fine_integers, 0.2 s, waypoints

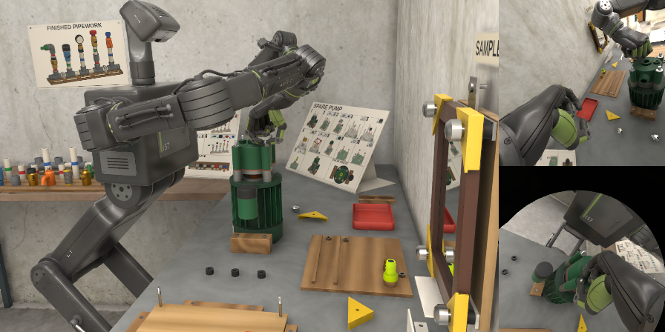R 371 -24 258, -1 1 -100, -99 12 1, 4, tips 17 33 106, 18 60 108, 7 44 74, -10 40 66, -21 39 60. L 371 297 337, 0 -26 -97, -82 55 -15, 8, tips 18 -30 106, 18 -64 108, 6 -44 74, -10 -40 66, -22 -39 60. Base. Camera 724 -1033 487, -36 90 -25, 93 36 -5
37057,-2370,25780,20781,-23557,-159,364,1735,3343,10615,1801,6035,10792,657,4379,7371,-1006,4008,6575,-2143,3911,5964,37143,29727,33734,13876,-26637,3467,846,1775,-3027,10625,1792,-6388,10789,600,-4358,7397,-975,-4012,6609,-2152,-3943,5998,0,0,0

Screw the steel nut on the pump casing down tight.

37078,-2393,25746,23890,-20425,42,40,1739,3374,10609,1776,5774,10771,652,4395,7303,-1012,4020,6540,-2126,3910,5978,37130,29753,33736,13874,-26640,3474,866,1767,-3030,10661,1790,-6375,10781,587,-4370,7351,-979,-4016,6585,-2131,-3939,5955,8,8,-1
